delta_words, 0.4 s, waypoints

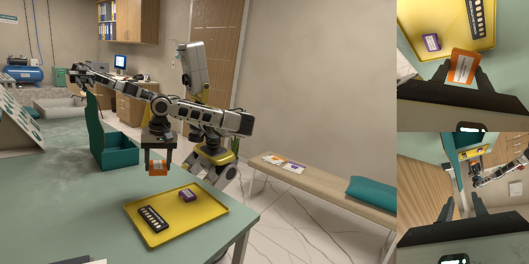R -521 168 1059, 57 26 -78, 81 0 58, 41. L -101 350 653, 0 100 0, -97 0 -22, 57. Base. Camera 476, 3 31 95, 100 -10 0

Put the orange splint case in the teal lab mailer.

R right 0 L left 84 up 6 away 75 cw 40 close 11 B500500500
